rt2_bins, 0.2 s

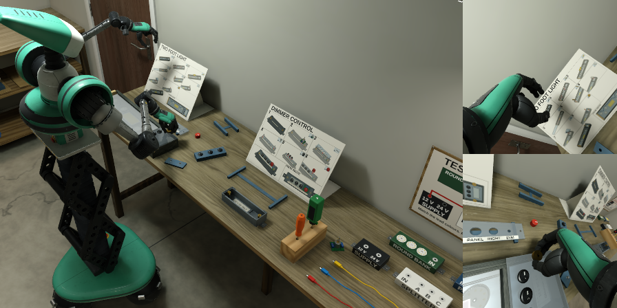R 444 -65 950, 1 0 -100, 77 -64 0, 17, tips 15 32 124, 23 65 125, 6 62 124, -10 43 56, -22 42 51. L 602 283 1249, 35 2 -94, -88 34 -32, 40, tips 15 -19 124, 23 -74 125, 6 -74 126, -10 -40 66, -22 -39 60. Base. Camera -537 -1594 2232, 53 58 -62, 74 -67 2

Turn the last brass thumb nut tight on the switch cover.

0 128 128 128 128 128 128 251 128 126 129 128 129 129 128 128 128 128 128 128 128 128 128 128 128 128 128 128 128 149 128 128 128 128 128 128 128 128 128 128 128 128 128 128 128 128 128 128
